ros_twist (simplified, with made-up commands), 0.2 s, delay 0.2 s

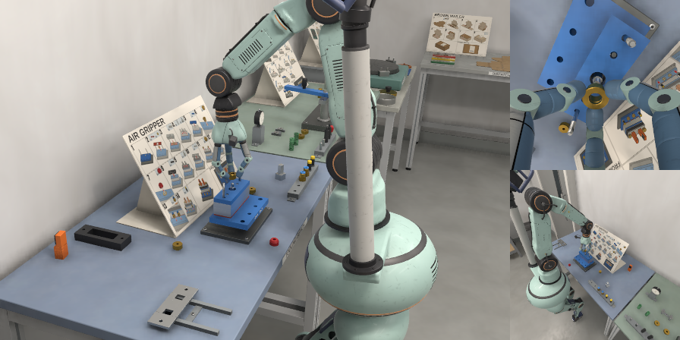R 299 -7 151, -12 3 -99, 99 0 -12, 21, tips 0 -19 146, 17 9 146, -15 9 146. Base. Camera -201 1256 768, 30 -86 -41, -94 -34 3

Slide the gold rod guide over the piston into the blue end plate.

twist: {linear: {x: -0.001, y: 0.000, z: -0.004}, angular: {x: 0.00, y: 0.00, z: 0.00}}
gripper: {position: 0.006}
thumb: {thumb_x: 0.000, thumb_y: 0.000, thumb_z: 0.000}
index: {index_x: 0.000, index_y: 0.000, index_z: 0.000}
middle: {middle_x: -0.005, middle_y: 0.003, middle_z: 0.003}
cmd_vel: {linear: {x: 0.000, y: 0.000}, angular: {z: 0.00}}
